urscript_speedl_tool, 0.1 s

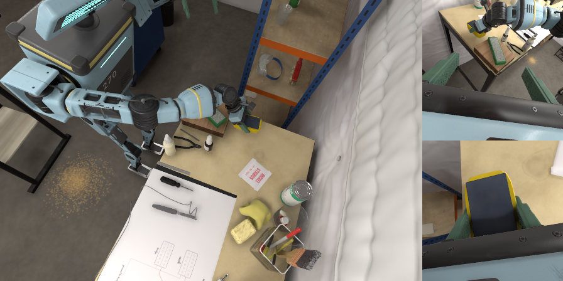R 222 875 509, 59 79 -17, -27 -1 -96, 66. L 2 609 866, 27 49 -83, -94 -4 -33, 110. Camera 936, 6 90 43, 100 -6 0

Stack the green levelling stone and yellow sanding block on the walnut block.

speedl(in_tool([0.017, 0.005, -0.223, -0.47, -0.06, 0.50]), a=5) # right
rq_move(109) # right
speedl(in_tool([0.000, 0.000, 0.000, 0.00, 0.00, 0.00]), a=5) # left
rq_move(0) # left
